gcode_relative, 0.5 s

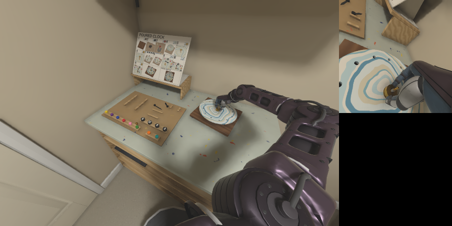R 392 -603 62, 0 1 -100, 97 -22 0, 11, tips 11 23 105, 13 56 106, 6 38 58, -9 35 52, -18 34 47. Base. Head -34 44. Camera 118 -50 530, 60 -40 -69, -56 -83 0

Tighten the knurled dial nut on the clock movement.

G91 G1 X0.0 Y0.0 Z0.0 A0.0 B0.0 C0.0 S16.4
M100 (thumb) -13.4 -17.8 3.4
M100 (index) 6.2 17.4 3.3
